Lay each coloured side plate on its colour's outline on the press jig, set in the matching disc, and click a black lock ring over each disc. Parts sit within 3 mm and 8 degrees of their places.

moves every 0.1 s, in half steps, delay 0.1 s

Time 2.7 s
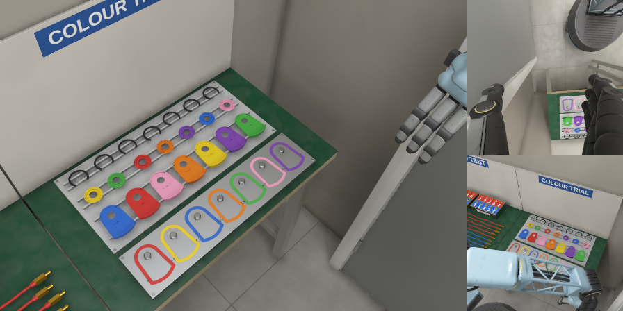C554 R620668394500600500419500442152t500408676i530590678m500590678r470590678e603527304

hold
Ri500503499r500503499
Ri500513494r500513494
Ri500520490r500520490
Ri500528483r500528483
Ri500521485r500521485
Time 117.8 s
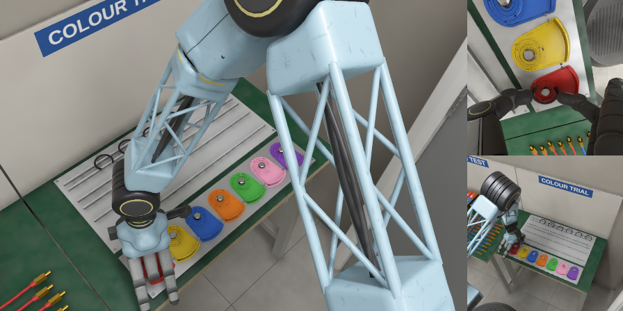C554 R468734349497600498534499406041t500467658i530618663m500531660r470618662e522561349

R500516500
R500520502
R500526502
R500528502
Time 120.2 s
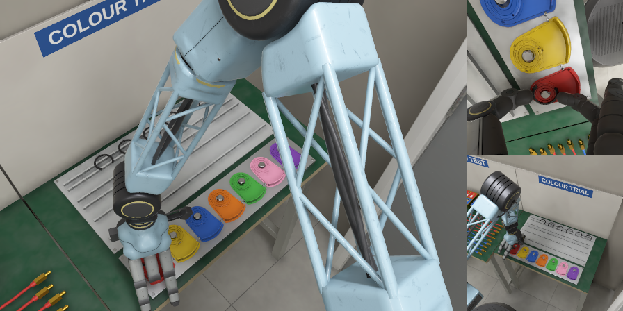C554 R469736349497600498534499406041t500467658i530617663m500531660r470618662e521562349

Rt500498500m500502500
Rt500498500m500502500
Rt500497500i500502498m500503500r500503498
Ri500505495r500505497
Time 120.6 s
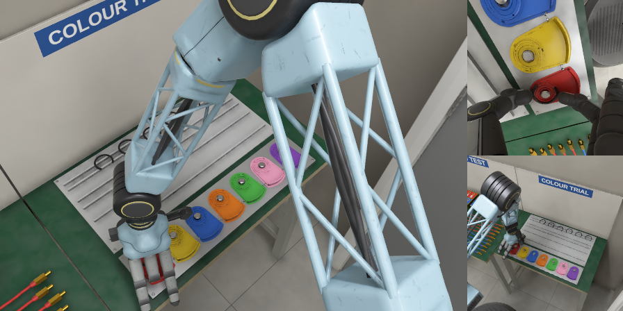C554 R469736349497600498534499406044t500465658i530617664m500533660r470618662e521562349

Rr500505496
Ri500508493
Ri500507494
R500492500r500501499
R500484502i500505496r500501499
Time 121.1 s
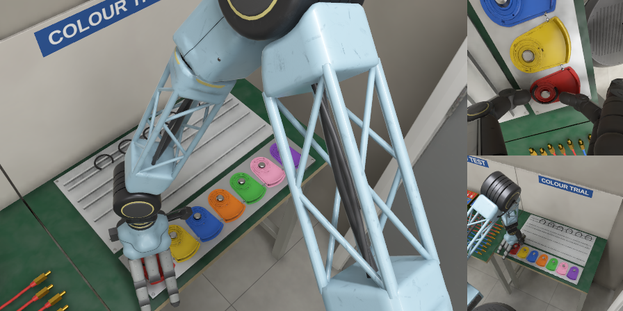C554 R469736349497600498534499406048t500463658i530621660m500535660r470624658e521562349

R498472504500502500500
R495468512500506500500i500502498
R485474527500516500500
R476488544500524500500
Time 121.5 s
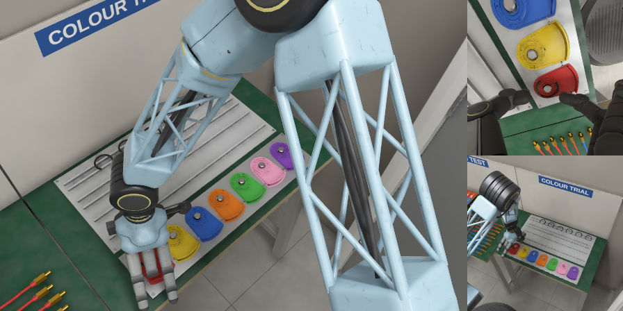C554 R468730351497600498531500405048t500463658i530624657m500535660r470624657e524559348

R468498561498532500500
R463500571498538500500
R461500575500540502500
R459500572502540502500
